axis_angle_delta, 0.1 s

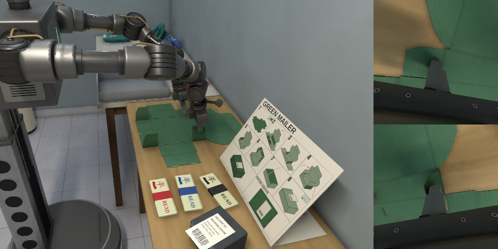R 660 -88 866, 17 17 -97, 0 -98 -17, 0. L 655 148 817, 18 -17 -97, 3 -98 17, 0. Base. Camera 297 -1086 1529, 25 82 -52, 96 -26 5

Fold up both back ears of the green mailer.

right position: 0.0 1.9 -1.3; gripper: 0.0
left position: 0.0 -0.1 -0.1; rotation: -0.78 -0.03 -0.63 0.1
base: 0.0 0.0 0.0
